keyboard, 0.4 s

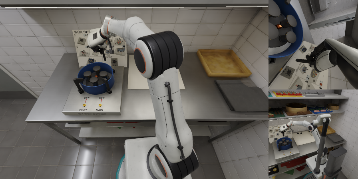R -239 496 747, 2 79 61, -100 3 -1, 6, tips 21 52 176, 33 80 179, 9 80 177, -14 60 80, -31 60 73. Base. Camera 711, 0 80 61, 100 0 0

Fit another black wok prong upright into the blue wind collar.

> a90 r3 s53 q27 j1 x6 index 0 -1 -1 middle 0 0 1
